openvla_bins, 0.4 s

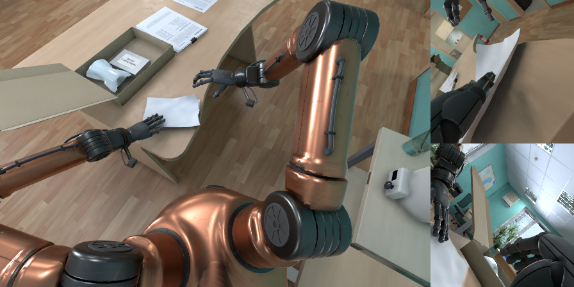R -34 -187 706, -64 28 71, -76 -31 -57, 76, tips 13 -5 105, 18 84 105, 3 84 105, -10 84 102. L -237 -17 734, 9 31 95, -54 82 -21, 25, tips 46 -87 62, 22 -120 81, 4 -129 85, -15 -123 80. Camera 1401, 0 -44 -90

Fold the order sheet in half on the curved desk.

104 133 124 138 144 66 239 128 128 128 128 128 128 128 128 128 128 128 128 127 138 148 128 128 128 77 128 128 128 128 128 128 128 128 128 128 128 128
